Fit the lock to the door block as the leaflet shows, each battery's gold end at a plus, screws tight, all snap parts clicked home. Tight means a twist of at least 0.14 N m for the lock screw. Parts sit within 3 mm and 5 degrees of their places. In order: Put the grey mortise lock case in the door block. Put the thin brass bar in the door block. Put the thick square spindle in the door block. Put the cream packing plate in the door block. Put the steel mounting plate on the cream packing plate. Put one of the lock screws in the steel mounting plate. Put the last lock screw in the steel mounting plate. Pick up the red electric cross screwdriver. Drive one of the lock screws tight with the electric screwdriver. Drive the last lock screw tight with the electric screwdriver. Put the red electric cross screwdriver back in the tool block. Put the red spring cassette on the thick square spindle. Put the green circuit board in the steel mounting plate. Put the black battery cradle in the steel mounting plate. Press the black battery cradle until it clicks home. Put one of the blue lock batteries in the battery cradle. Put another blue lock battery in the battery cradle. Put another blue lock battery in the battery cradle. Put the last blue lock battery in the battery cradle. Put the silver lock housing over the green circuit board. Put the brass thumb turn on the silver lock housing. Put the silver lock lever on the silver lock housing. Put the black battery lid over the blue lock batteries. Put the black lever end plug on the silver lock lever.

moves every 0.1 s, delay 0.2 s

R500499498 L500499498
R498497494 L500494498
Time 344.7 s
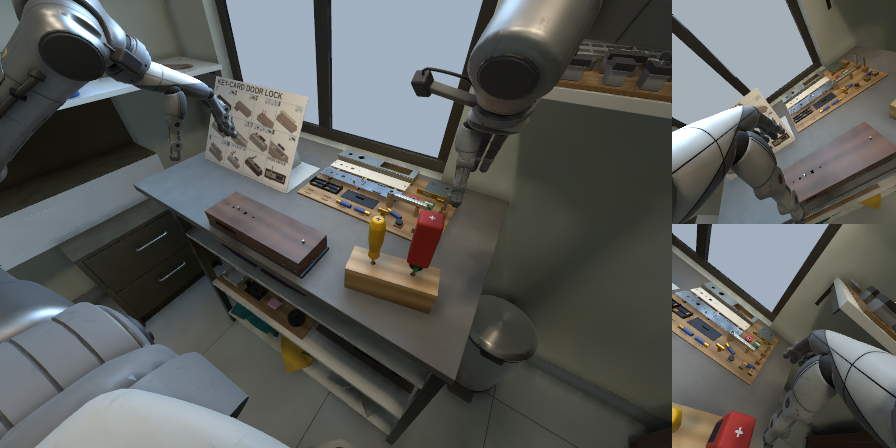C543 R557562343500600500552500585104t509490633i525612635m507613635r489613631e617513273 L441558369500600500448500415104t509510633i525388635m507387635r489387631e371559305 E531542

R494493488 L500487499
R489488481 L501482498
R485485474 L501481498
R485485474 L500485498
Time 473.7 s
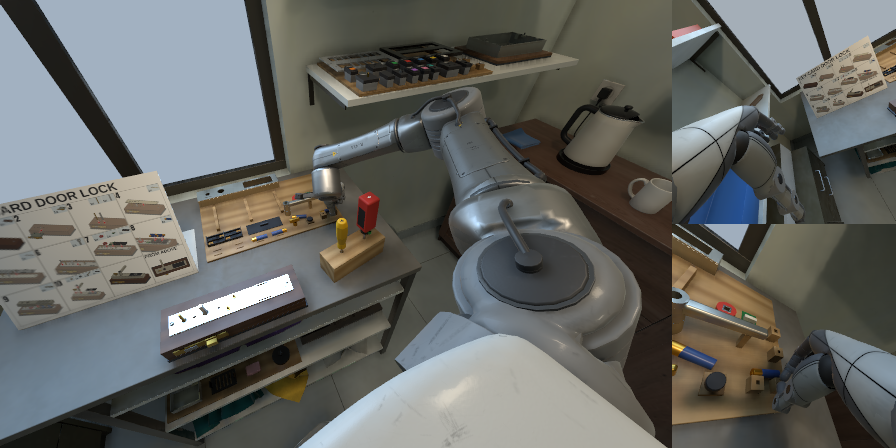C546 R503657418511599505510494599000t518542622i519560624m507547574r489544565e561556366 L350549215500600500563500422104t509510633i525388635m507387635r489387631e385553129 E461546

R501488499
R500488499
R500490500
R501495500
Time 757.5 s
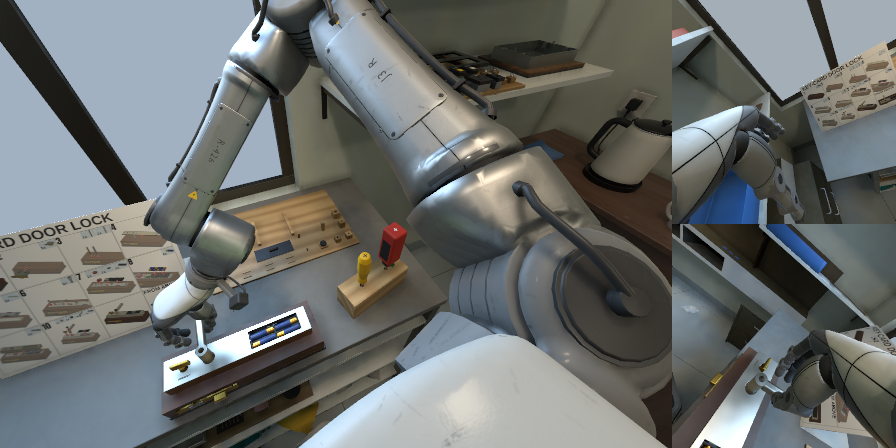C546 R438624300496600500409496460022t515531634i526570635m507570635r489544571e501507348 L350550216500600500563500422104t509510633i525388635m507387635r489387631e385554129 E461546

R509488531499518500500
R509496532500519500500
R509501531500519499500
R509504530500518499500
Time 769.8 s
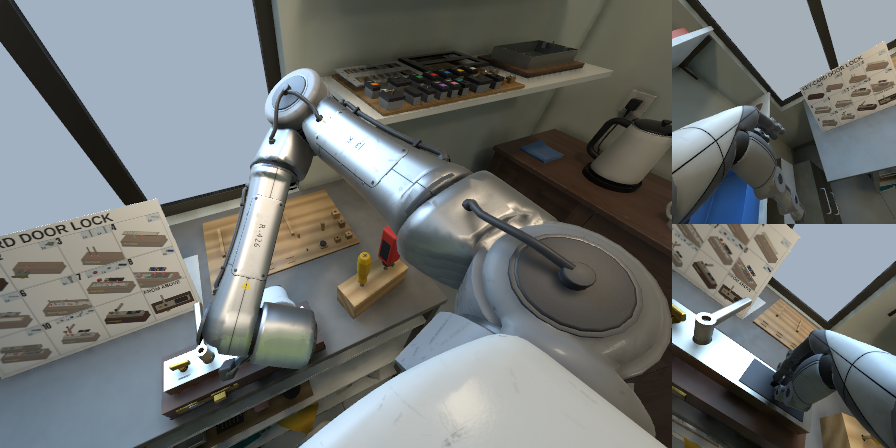C546 R471640307498600503457496590008t517538634i526562636m508562635r488547560e494546353 L350550216500600500563500422104t509510633i525388635m507387635r489387631e385554129 E461546

Rr501499506
Rr501499505
R502498500r501498504
R501491499
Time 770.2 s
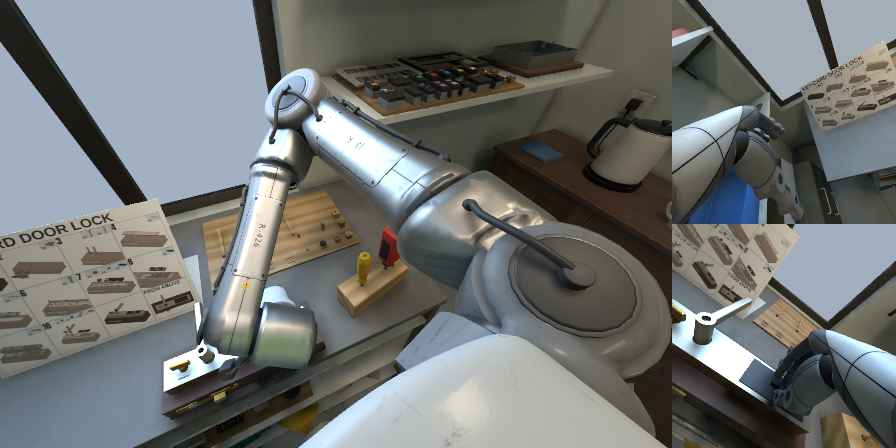C546 R471640307498600503457496590016t516535634i526567635m507567635r489545568e494546353 L350550216500600500563500422104t509510633i525388635m507387635r489387631e385554129 E461546

R500486499
R501490499
hold
hold
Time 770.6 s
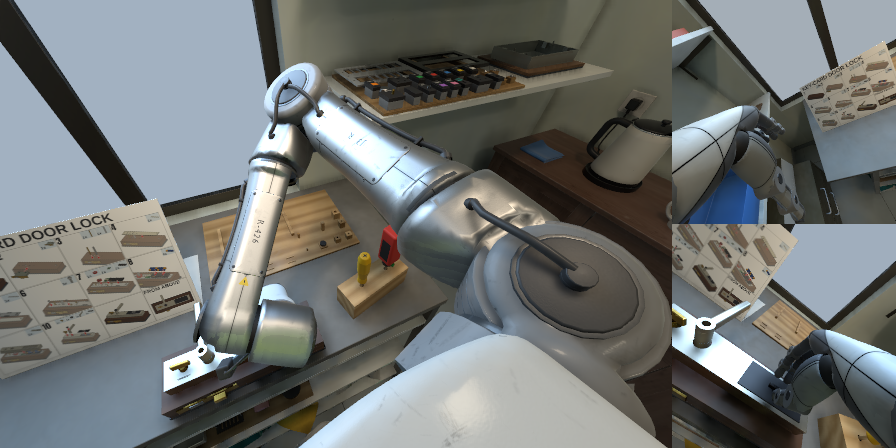C546 R471636307498600503457496590016t516535634i526567635m507567635r490543571e494543353 L350550216500600500563500422104t509510633i525388635m507387635r489387631e385554129 E461546

hold
Rt500498500i500503501m500499499
R501499500t498488502i499515503m499490491
Rt495472502i496530503m499480473
Rt494462499i493536499m500483458
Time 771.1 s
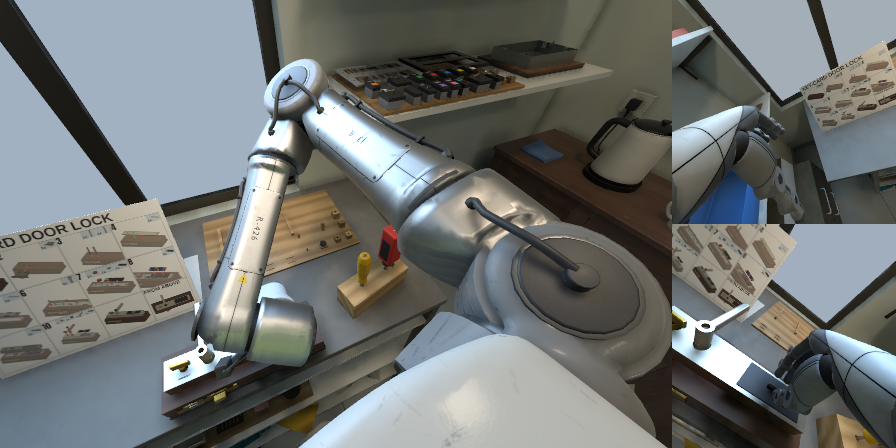C546 R471636307498600503457496590018t516534634i526569636m507566634r490543571e494543353 L350550216500600500563500422104t509510633i525388635m507387635r489387631e385554129 E461546

Rt495468497i494529496m501494460
Ri494515496m501500476
Rm500500490
Rm500499495
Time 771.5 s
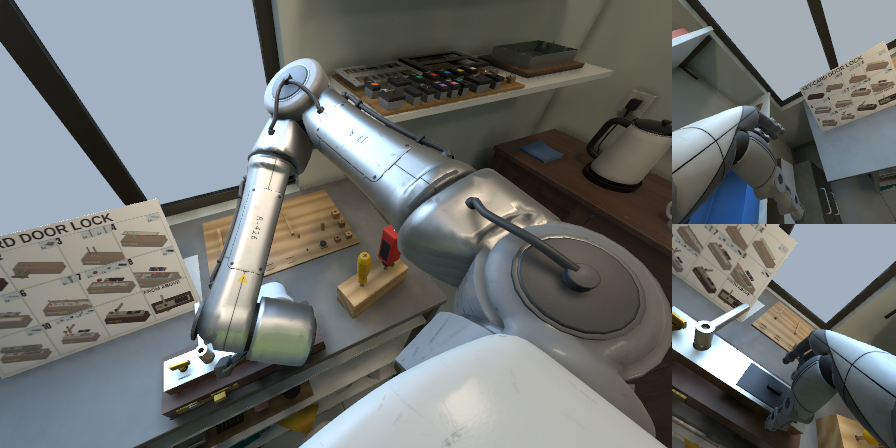C546 R471636307498600503457496590068t509494634i519609635m506548587r490543571e494543354 L350550216500600500563500422104t509510633i525388635m507387635r489387631e385554129 E461546

hold
R502500502t501504501i500494501
R504501507t501507501i500490501
R506501515t502510500i500488500
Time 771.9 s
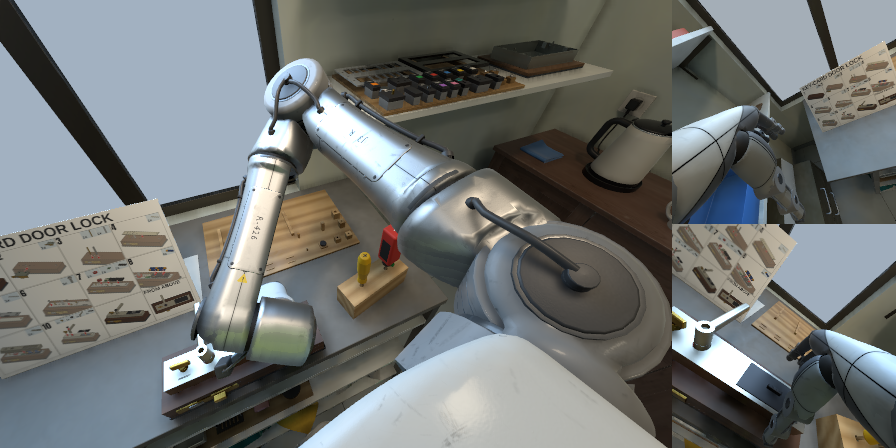C546 R471636307498600503457496590073t509491633i516611634m506547580r490543571e495543354 L350550216500600500563500422104t509510633i525388635m507387635r489387631e385554129 E461546

R509502524t502510500i500490500
R512503533t502509500i500490497
R515505542499500500500t502509497i500490494
R516505548499501500500t502510493i500490490
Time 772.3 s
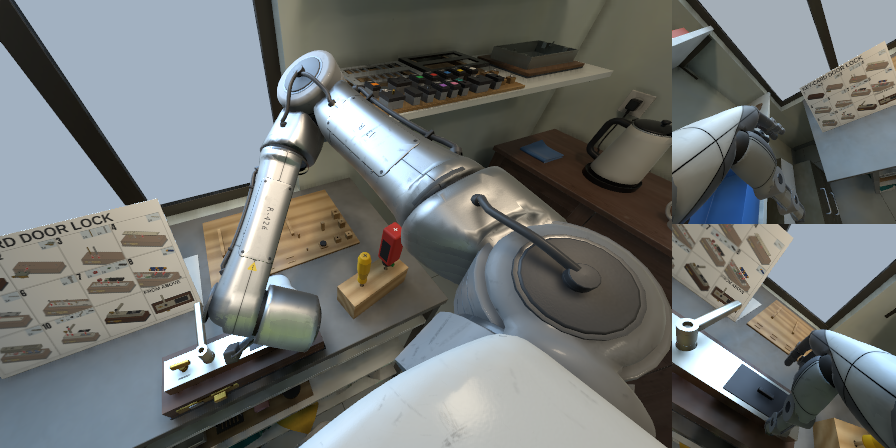C546 R474637315498600503457496590053t511503634i516597635m506547580r490543571e505539359 L350550216500600500563500422104t509510633i525388635m507387635r489387631e385554129 E461546

R517505551t503510490i500491491
R517506550t502510491i500491495
R517506550500500499500t502510495i501490498
R517506550499501499500t502508498i501496500e542485502
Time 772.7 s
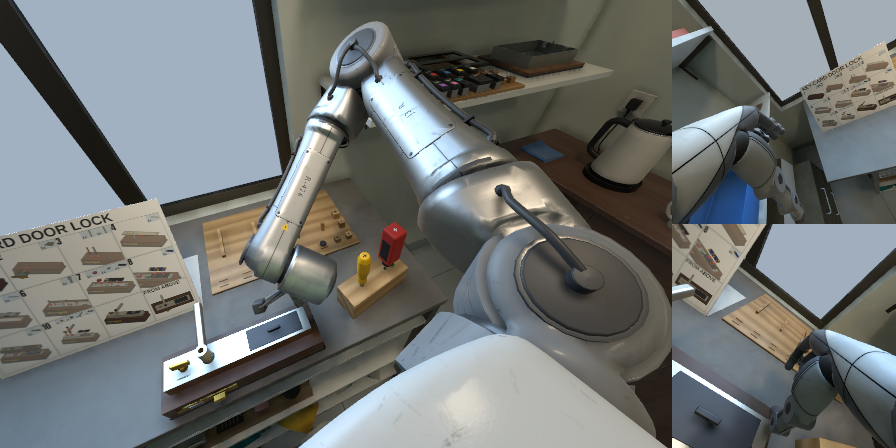C546 R480640335498600502457497590033t514516626i517582624m506547580r490543571e528531365 L350550216500600500563500422104t509510633i525388635m507387635r489387631e385554129 E461546

R517507550i501496500e537488500
R517508550t501504500i500498500e538495500
R517508549t499494502e540503500
R517509549500501500500t500501499i501493498m500500499r500500499e538508500
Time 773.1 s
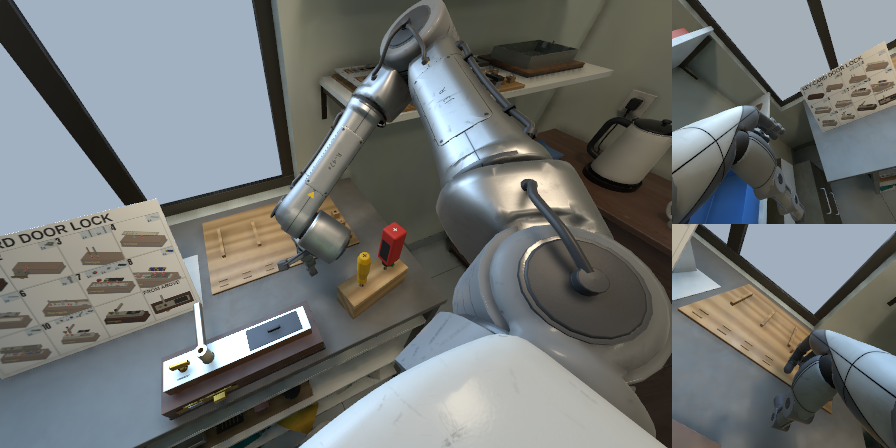C546 R487643356499600501458499591020t515525622i518575624m506547580r490543571e545526365 L350550215500600500563500422104t509510633i525388635m507387635r489387631e385554129 E461546

R516510547t501503499i500499500m500500501r500500501e531511499
R514511540500500500500t501507498i500497499m501500500r499500500e520509499
R510511530500500500500t500503500i499503501m500500501r500500501e509508500
R506510519
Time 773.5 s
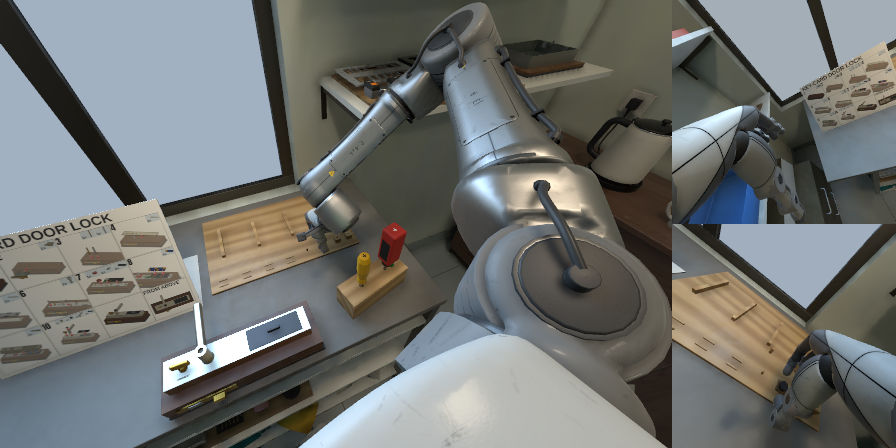C546 R493647376500600500459500591017t516526622i518572623m507547580r490543571e558529365 L350550215500600500563500422104t509510633i525388635m507387635r489387631e384554129 E461546

R504510508
R502508501
hold
R501501499
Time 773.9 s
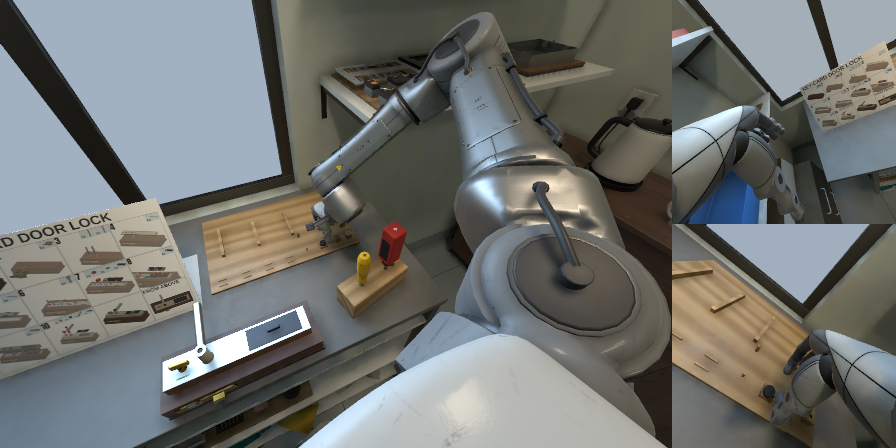C546 R495652383500600500459500591016t516528622i517574624m507547580r490543571e558532365 L350549215500600500563500422104t509510633i525388635m507387635r489387631e385553129 E461546

R501500499
hold
R501500500
R500503499
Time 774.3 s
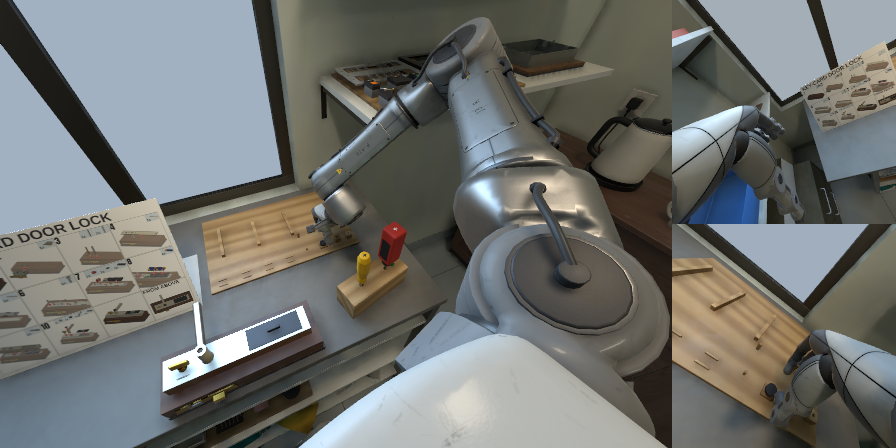C546 R495652383500600500459500591016t516528622i517574624m507547580r490543571e558533365 L350549215500600500563500422104t509510633i525388635m507387635r489387631e385553129 E461546

R500506499
R500510500
R501512500
R501512499
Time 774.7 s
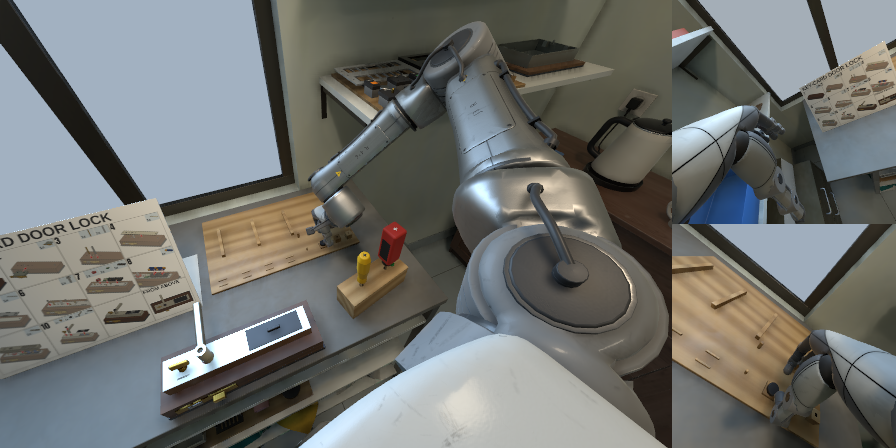C546 R495655383500600500459500591016t516528622i517574624m507547580r490543571e557535366 L350549215500600500563500422104t509510633i525388635m507387635r489387631e385553129 E461546

R501511499
R501508500
R501505500
hold
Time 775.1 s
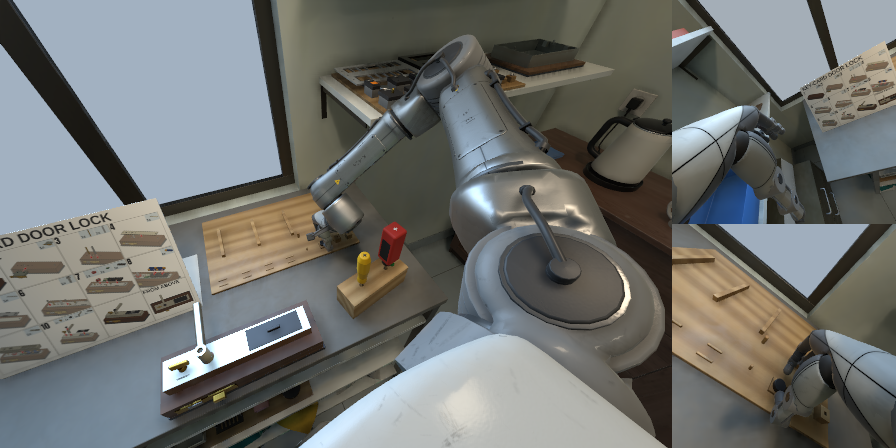C546 R495660383500600500459500591016t516528622i517574624m507547580r490543571e556539367 L350549215500600500563500422104t509510633i525388635m507387635r489387631e385553129 E461546

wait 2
Rt500503500i500497500
Rt501505500i501495500
Ri501495500
Rt501505500i501495500
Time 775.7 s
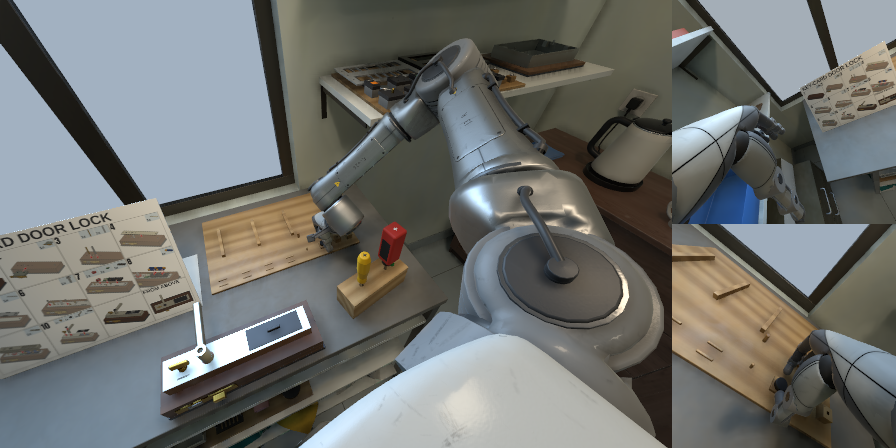C546 R495660383500600500459500591013t516530622i518572624m507547580r490543571e556539367 L350549215500600500563500422104t509510633i525388635m507387635r489387631e385553129 E461546

Rt501505500i501495500
Rt501505500i500495500
Rt500499500i500495500
Rt500503499i500497498
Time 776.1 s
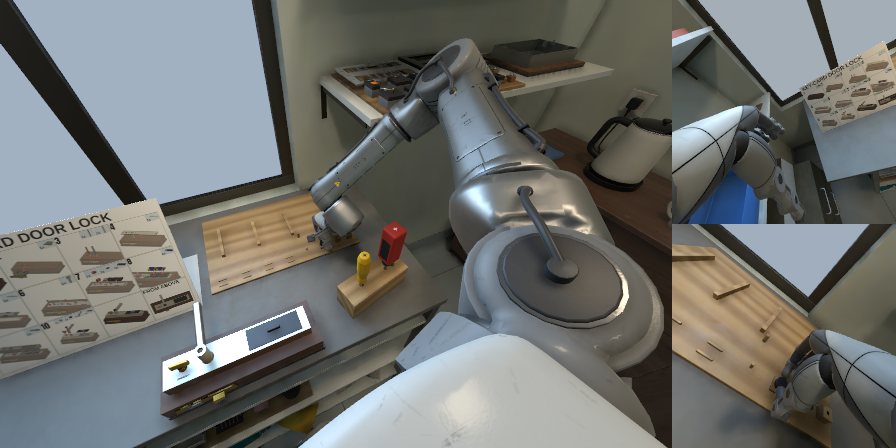C546 R495660383500600500459500591006t517535623i519566624m507547580r490543571e556539367 L350549215500600500563500422104t509510633i525388635m507387635r489387631e385553129 E461546

Rt501505498i501495497m500500498r500501498
Rt501507498m500500497r500500497
Rm500500496r500500497
Rt500507498i500495498m500500497r500500497
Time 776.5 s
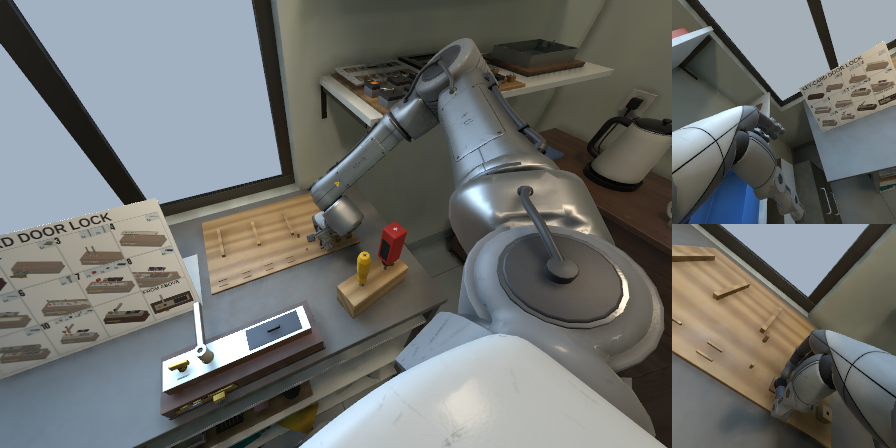C546 R495660383500600500459500591005t517535622i519565623m507547578r490544570e556539367 L350549215500600500563500422104t509510633i525388635m507387635r489387631e385553129 E461546

Rt501507498i501494498m500500497r500500497
Rt501508498m500500497
Rt500509497i501493497m500500497r500501498
R501499500t501509497i501492497m500500497r499501498
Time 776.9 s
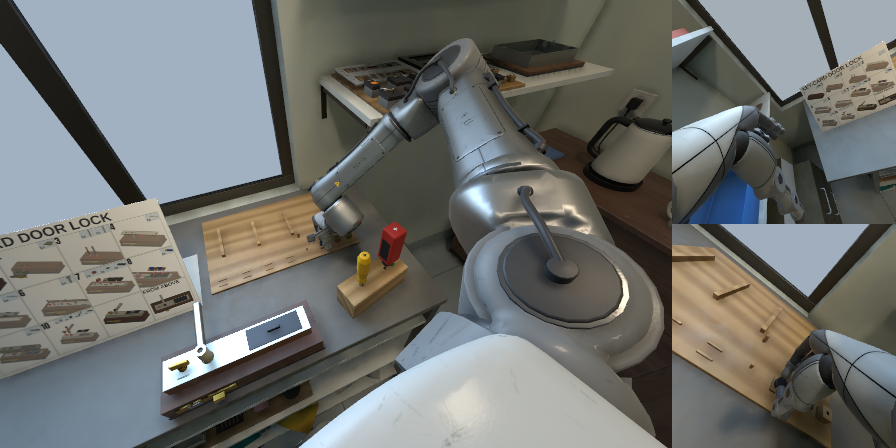C546 R495660383500600500459500591004t517535622i519565623m507547574r490544566e556539367 L350549215500600500563500422104t509510633i525388635m507387635r489387631e385553129 E461546

R501496500t500510497m500500497r500501497
R501492499t500509497m500501497r500501497
R500488498t500508498i501493497r500501497
R500486497t500507498m500501498
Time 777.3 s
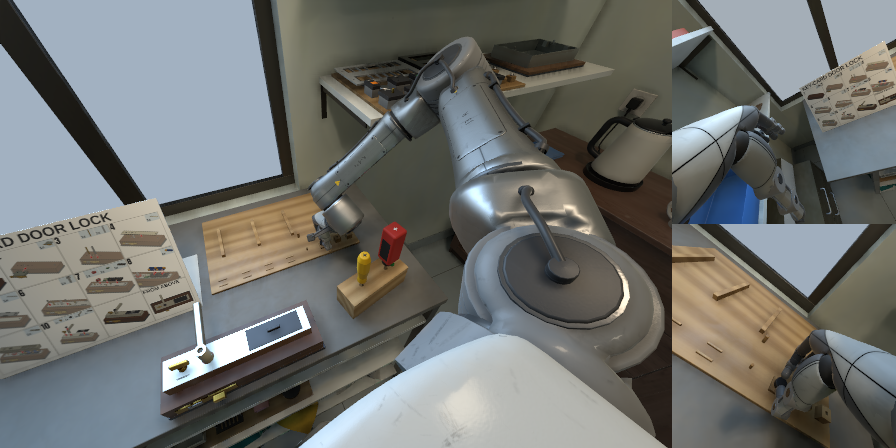C546 R495659383500600500459500591004t517536622i518565624m507547570r489545563e556538366 L350549215500600500563500422104t509510633i525388635m507387635r489387631e385553129 E461546

R499483495499501500500t500507497m500501498r500501498
R496481491t500507497i501494497e497485499
R493481487500500500500t500507497e494486499
R490481483t500507498
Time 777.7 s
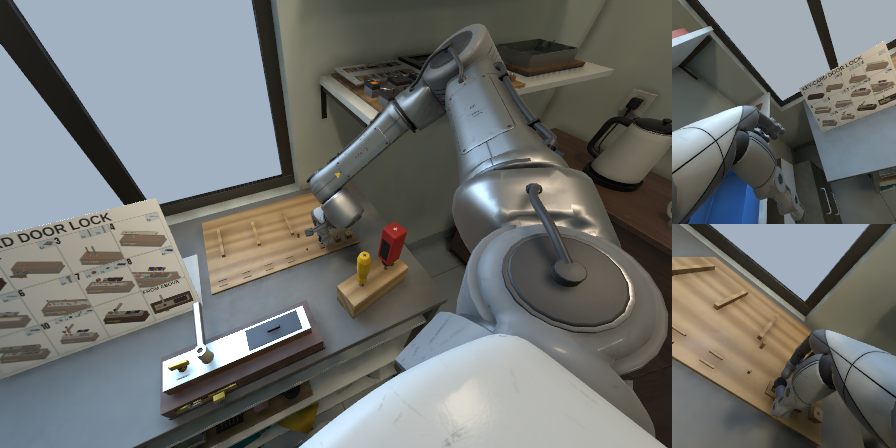C546 R494653381500600500459500591005t517536622i518565624m507549568r489546560e557533366 L350550215500600500563500422104t509510633i525388635m507387635r489387631e385554129 E461546

R488482478t500507498
R485481475t500507498
R484484473t500507498i501494498
R484485472t500507498
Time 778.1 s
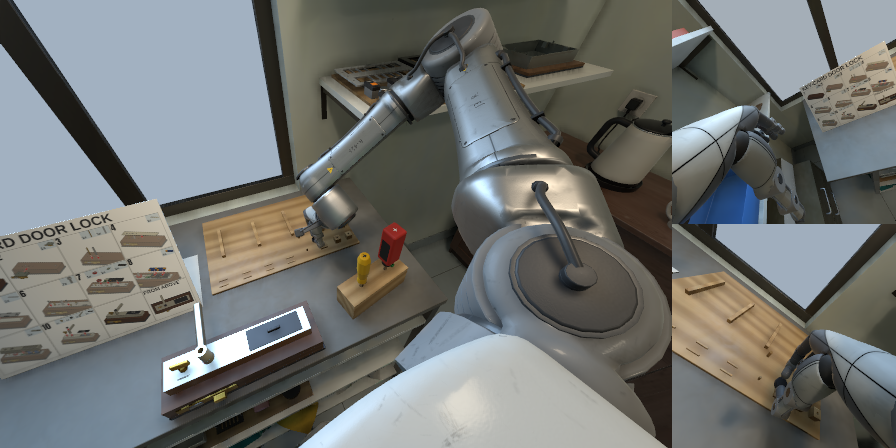C546 R488645372500600500459500591005t517536623i518565624m507549568r489546560e554529365 L350550215500600500563500422104t509510633i525388635m507387635r489387631e385554129 E461546

R484487471t500507498
R484488471t500506497e476496500
R484488471t500506497e473497499
R483489471t500506497e472497499
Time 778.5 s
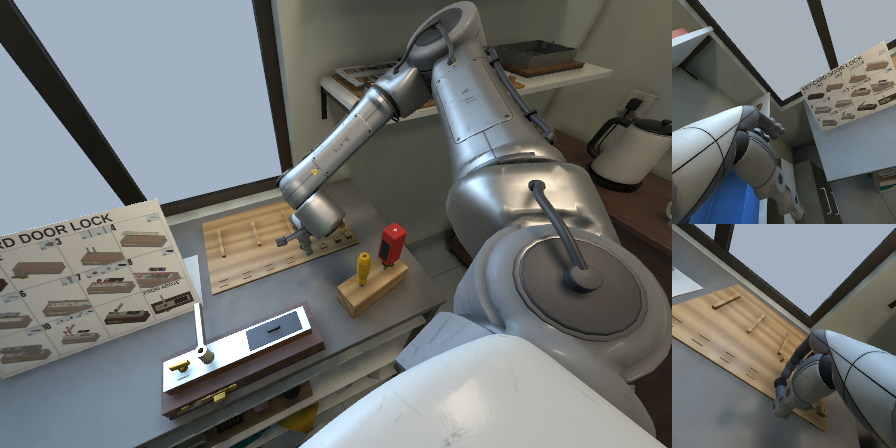C546 R481639360500600500459500591005t517536623i518565624m507549568r489546560e547527365 L350550215500600500563500422104t509510633i525388635m507387635r489387631e385554129 E461546

R483490471t500506498
R483490471t500506498
R484491470t499506498
R484491471t499506498
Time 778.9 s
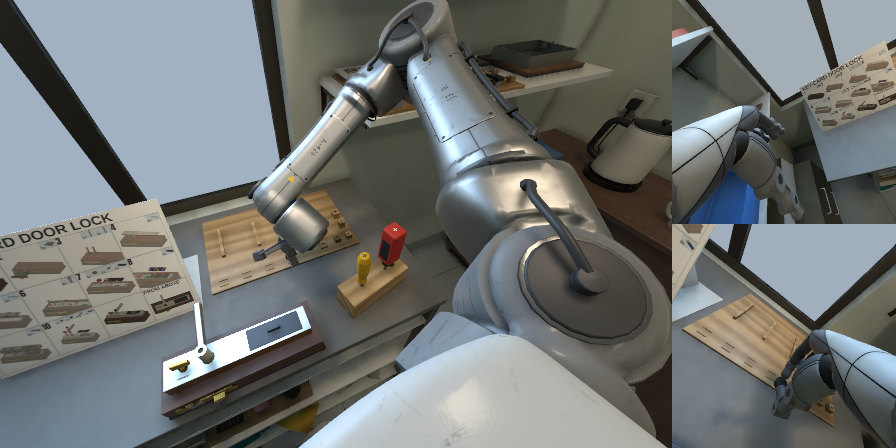C546 R474635348500600500459500591005t517536622i518565624m507549568r489546560e535526365 L350550215500600500563500422104t509510633i525388635m507387635r489387631e385554129 E461546

R484492471t499506498i501494497
R483492470t499506498
R483492470t499506498
R483492470t499506498
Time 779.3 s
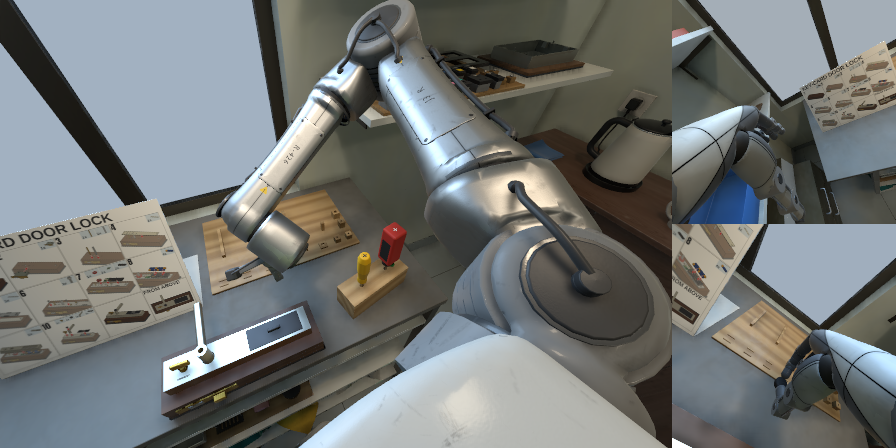C546 R466631336500600500459500591005t517536622i518565624m507549568r489546560e522527363 L350550215500600500563500422104t509510633i525388635m507387635r489387631e385554129 E461546

R483493470t499506498e464500488
R483494470t499506498
R483494470t499506498
R484494470t499506498
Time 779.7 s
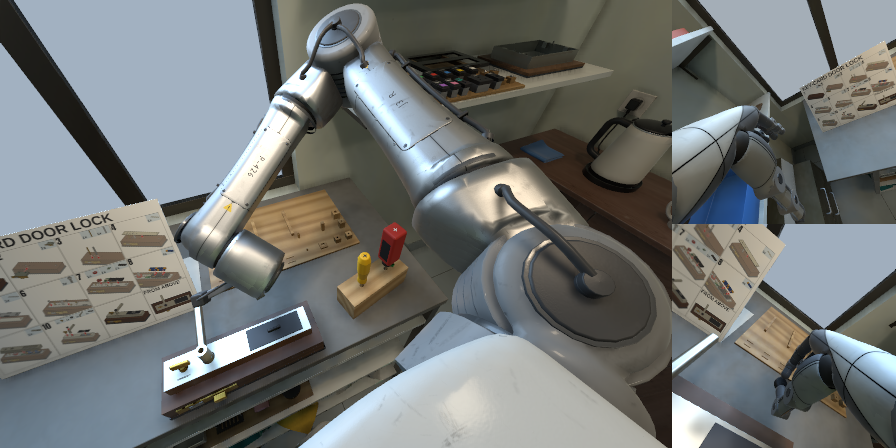C546 R458629323500600500459500591005t517536622i518565624m507549568r489546560e507528358 L350550216500600500563500422104t509510633i525388635m507387635r489387631e385554129 E461546

R483494471t499506498
R483495470t499506498
R483496470t499506498
R484496471t499506498
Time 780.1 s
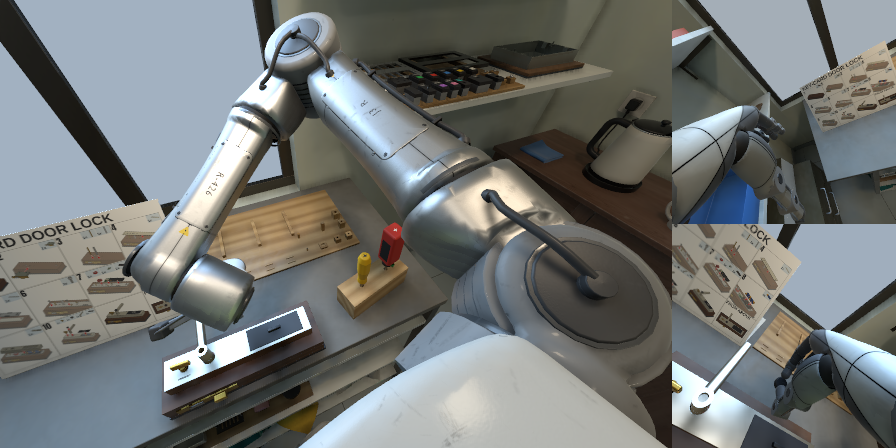C546 R451626310500600500459500591005t517536622i518565624m507549568r489546560e494530351 L350550216500600500563500422104t509510633i525388635m507387635r489387631e385554129 E461546

R485497473t499506498
R487499476t499506498
R489501479t499506498
R491502483500499501500t499505499
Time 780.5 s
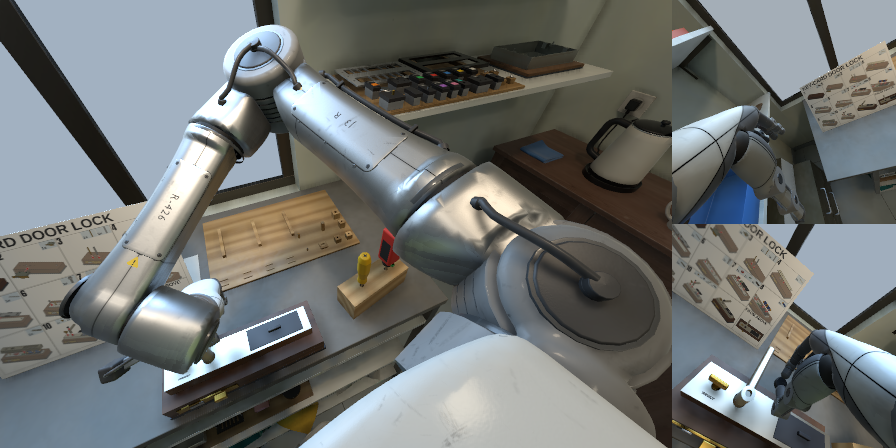C546 R444626299500600500459500591005t517536622i518565624m507549568r489546560e483532344 L350550216500600500563500422104t509510633i525388635m507387635r489387631e385554129 E461546

R494503487t499504499i501495498m500500501r500500501
R496504491t499503499i501497499m500499502r500499502
R499506495t499503499m500499503r500499503
R501506499t499503499m500499503r500499503
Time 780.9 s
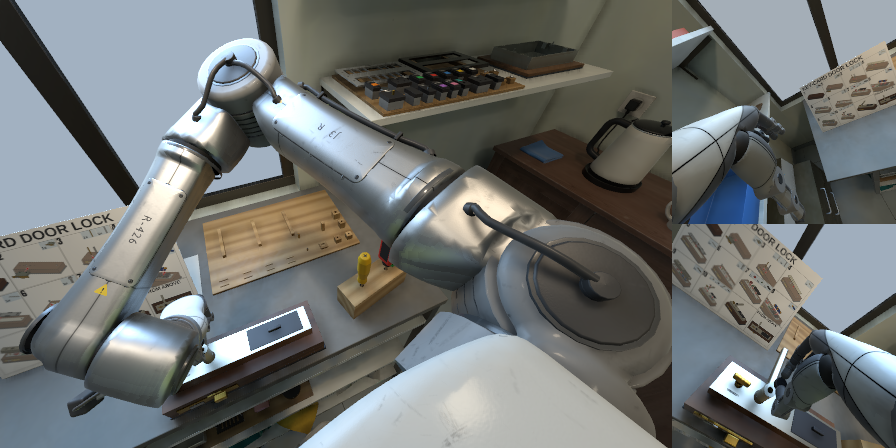C546 R441627293500600500459500591005t517536622i519565624m507549569r489546561e477534339 L350550216500600500563500422104t509510633i525388635m507387635r489387631e385554129 E461546

Rt499503499m500500503
Rt499503499r500499502
Rt499503499m500500502
Rt499503499
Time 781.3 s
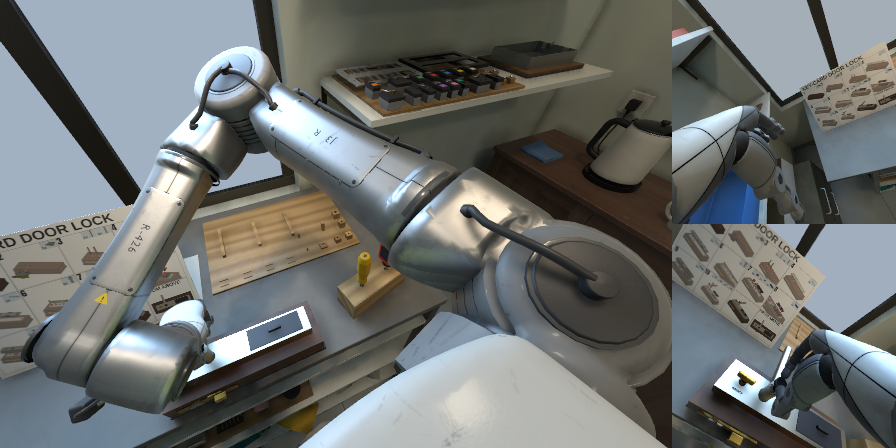C546 R440629293500600500458500591005t517536622i519565624m507548572r489545564e477536339 L350550216500600500563500422104t509510633i525388635m507387635r489387631e385554129 E461546

Rt499503499
R502501500501500500500t499503499
R502503500t499503499
R502505500t499503499
R502505500t499503499
R502504500t499503499
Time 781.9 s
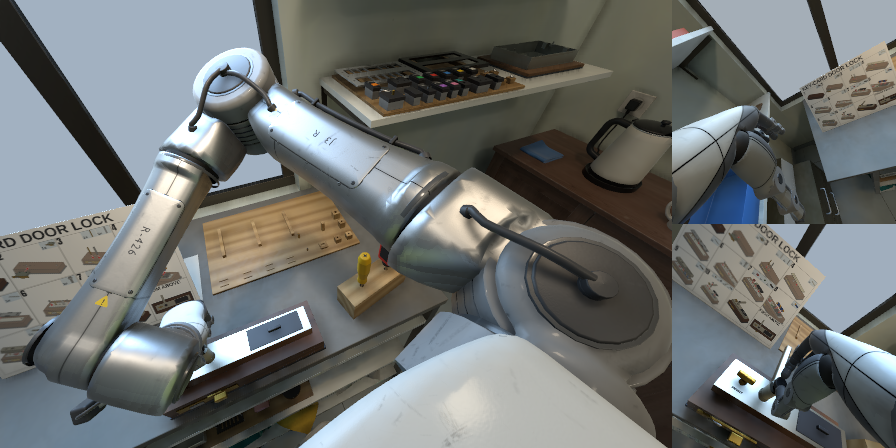C546 R441630293500600501458499591004t517536622i519565624m507548573r489544565e476537338 L350550216500600500563500422104t509510633i525388635m507387635r489387631e385554129 E461546

R501503500t499503499
Rt499503499
Rt499503499
Rt499503499
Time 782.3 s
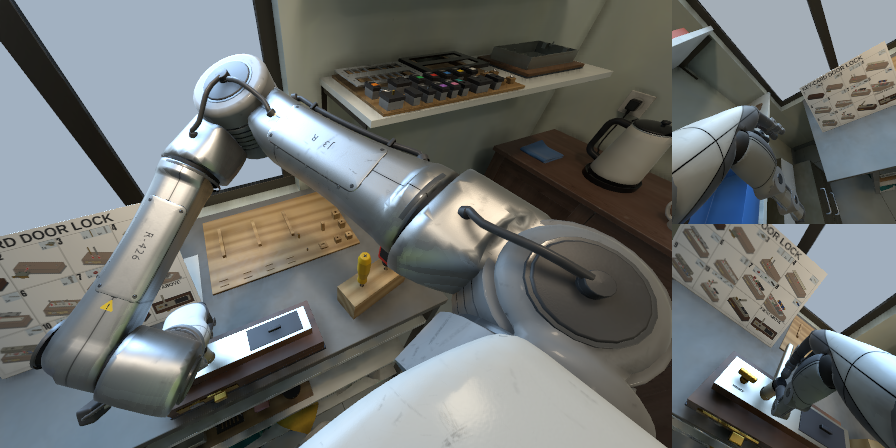C546 R441632293500600501458499591004t517536622i519565624m507548573r489544565e476538338 L350550216500600500563500422104t509510633i525388635m507387635r489387631e385554129 E461546

Rt499503499
R502500500t499505498i500496498
R502502500t499506498i500495498m500500498r500501499
R502503500t499506498m500500497r500501498
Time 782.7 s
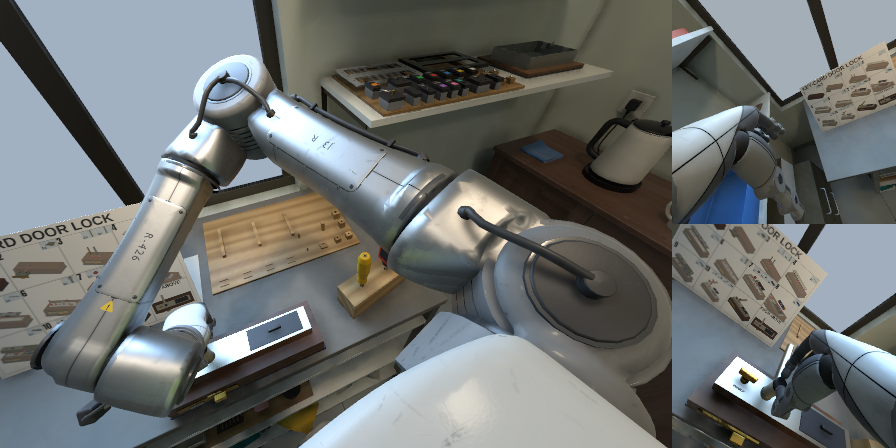C546 R441632293500600501458499591004t517536622i519565624m507548573r489544565e476538338 L350550216500600500563500422104t509510633i525388635m507387635r489387631e385554129 E461546

R501503500t499507498i501494497m500500497r500501497
R501503499t499508498i501492497m500501497
R501503499t499509497r500501498
R501502500t500511496i502490496m500501498
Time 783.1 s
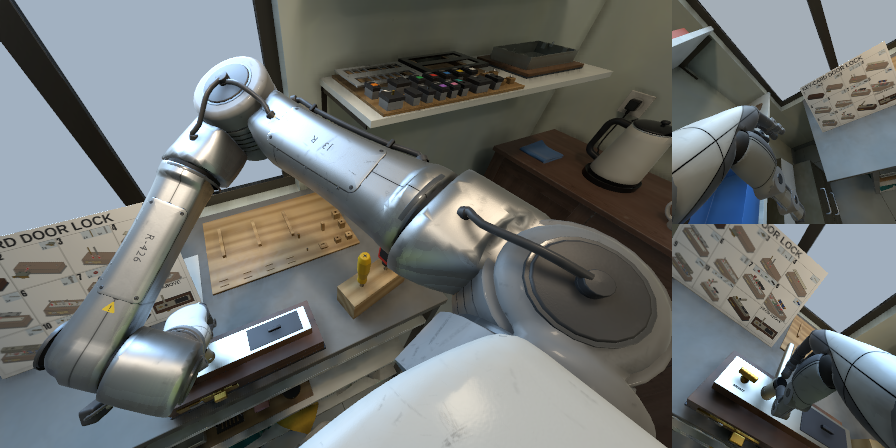C546 R440632293500600501459499591005t517535622i519565623m507548570r489546562e475538338 L350550216500600500563500422104t509510633i525388635m507387635r489387631e385554129 E461546

R501500500t499512496i502489496
R501499500t499513496i502488495r500500499
Rt500513495
Rt500512496i502490496
Rt500511496i502491496
Rt499507498i501495498
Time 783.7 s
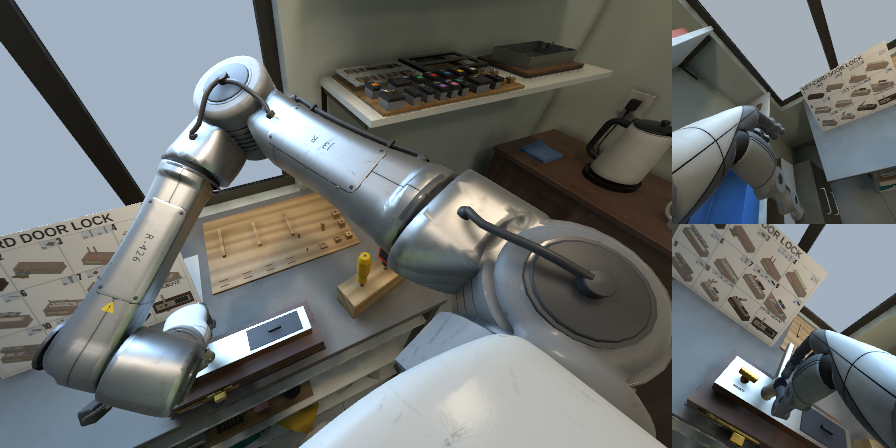C546 R440632293500600501458499591005t517535623i519564624m507549568r489546560e476538338 L350550216500600500563500422104t509510633i525388635m507387635r489387631e385554129 E461546

Rt499504499i500497499
Rt500501500i500499500
Rt500499500i500501500
hold
Rt500498500i500502500
hold
Rt499496500i499504500
Rt499494500i499507500m500499505r500498504
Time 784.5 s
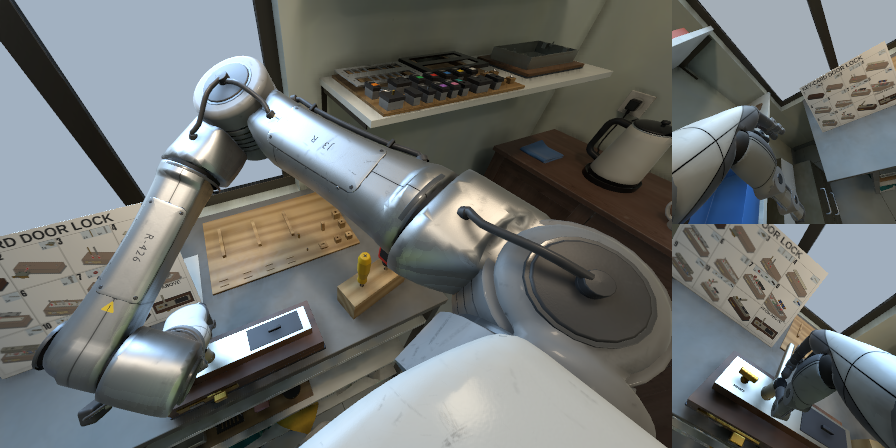C546 R440632293500600501458499591008t517534623i519566624m507549568r489546560e476538338 L350550216500600500563500422104t509510633i525388635m507387635r489387631e385554129 E461546

Rt499496500m500498508r500499506
Rm500498508r500499507
Rm500500506r500499506
Rm500500504r500499505
